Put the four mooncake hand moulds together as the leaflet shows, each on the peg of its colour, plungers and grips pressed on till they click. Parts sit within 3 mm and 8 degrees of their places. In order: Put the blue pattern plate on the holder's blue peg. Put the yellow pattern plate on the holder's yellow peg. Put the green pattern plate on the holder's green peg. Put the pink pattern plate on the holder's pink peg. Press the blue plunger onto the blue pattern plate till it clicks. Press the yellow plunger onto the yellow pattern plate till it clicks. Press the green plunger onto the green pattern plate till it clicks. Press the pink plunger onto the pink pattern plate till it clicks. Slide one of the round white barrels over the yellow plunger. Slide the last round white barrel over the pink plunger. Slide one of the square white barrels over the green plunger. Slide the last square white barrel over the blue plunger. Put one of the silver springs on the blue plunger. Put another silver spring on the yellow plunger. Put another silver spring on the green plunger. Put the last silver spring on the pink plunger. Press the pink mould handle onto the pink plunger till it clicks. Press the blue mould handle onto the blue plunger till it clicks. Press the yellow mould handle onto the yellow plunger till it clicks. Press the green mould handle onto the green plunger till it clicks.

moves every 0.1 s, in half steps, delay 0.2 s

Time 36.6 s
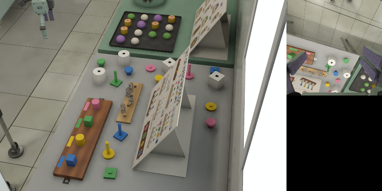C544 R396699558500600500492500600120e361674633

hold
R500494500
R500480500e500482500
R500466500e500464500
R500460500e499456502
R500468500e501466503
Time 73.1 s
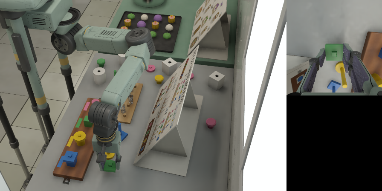C544 R463753433500600499401500515040e490691520

R540470569502508501500
R531486556
R525494543503504499500
R515498525
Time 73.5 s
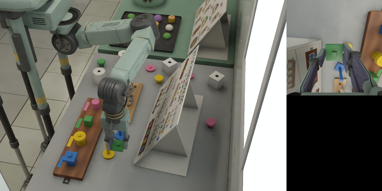C544 R470742447500600499402500520040e495685534

hold
R502502501500500500500
R500500500
hold
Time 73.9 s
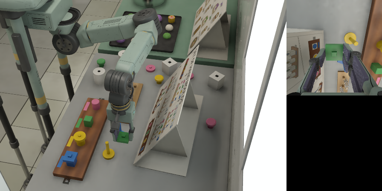C544 R474741453500600500402500522040e497685540

R500500500 B497501500
B488506500
B476514500
B464521500
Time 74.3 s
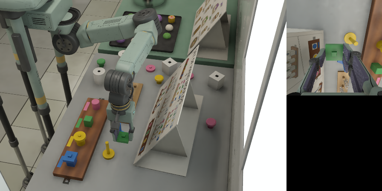C544 R474742453500600500402500522040e497685541

B455526500
B451529500
B448530500
B449529500
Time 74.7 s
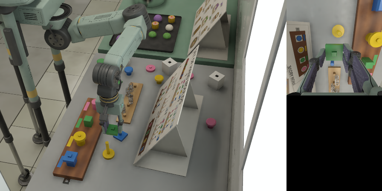C544 R462741464500600500402500522040e485685551

B454527500
B463522500
B474515500
B486508500
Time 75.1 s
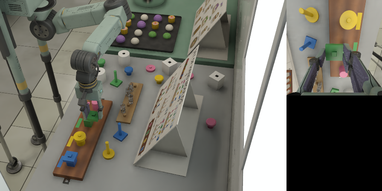C544 R443741481500600499402501522040e466685569

hold
hold
hold
hold
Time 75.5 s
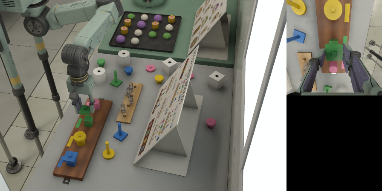C544 R437741487500600499402501522040e460685575

hold
hold
hold
hold
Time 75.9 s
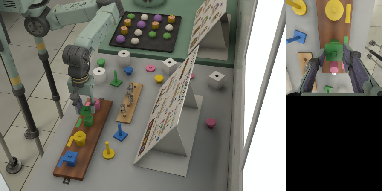C544 R437742487500600500402500522040e460685574

R500516500
R500532500
R500538500
R500534500
R499526502
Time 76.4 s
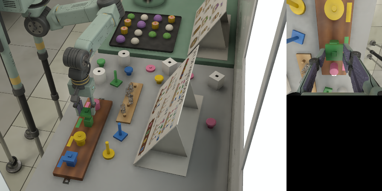C544 R437745487500600500402500522040e461686574

R500516500
R500512500
R500510500
hold
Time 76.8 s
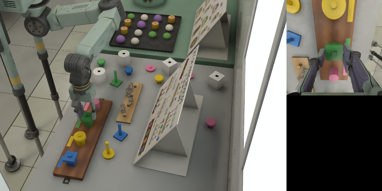C544 R437751487500600500402500522040e461689574

R500502500
hold
hold
R500502500500500500519
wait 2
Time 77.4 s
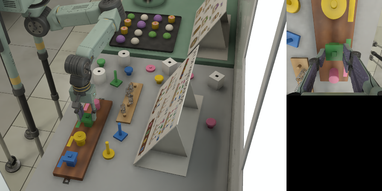C544 R437752487500600500402500522040e462690574

hold
hold
hold
R502488504
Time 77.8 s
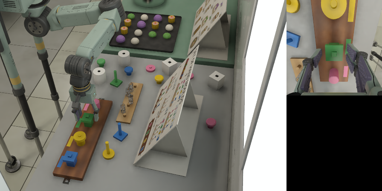C544 R437752487500600500402500522059e462690574

R506468509
R522462530500496500500
R543474561500490500500
R560488583500488500500
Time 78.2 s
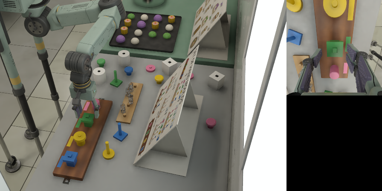C544 R438748488500600499402500522060e461688575

R564492591500488500500
R564494591502488501500
R563494590502488501500
R563494590502488501500
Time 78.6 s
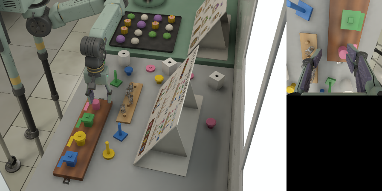C544 R451745506500600499401501513060e464686593

R563494590503486499500
R563494590501486498500
R564494588500488500500
R564494588502488501500
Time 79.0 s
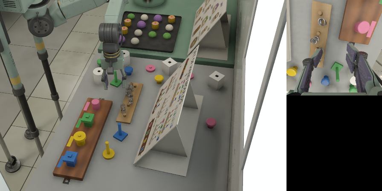C544 R464743526500600500400500503060e462686614

R564496588502488501500
R564496591503488499500
R564494591501486498500
R563494590501486498500
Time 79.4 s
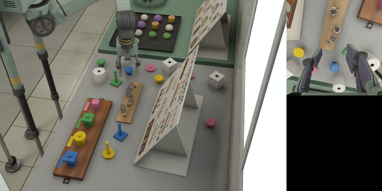C544 R478742545500600499400500494060e457688631

R564494591500488500500
R562496587502488501500
R557496579503488499500
R543504561501492498500
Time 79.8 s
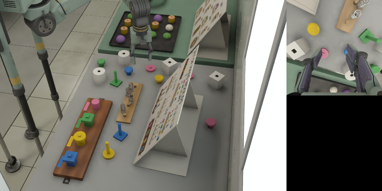C544 R492741564500600499401500485060e451689643

R527514537
R512518514500498500500
hold
R500502500
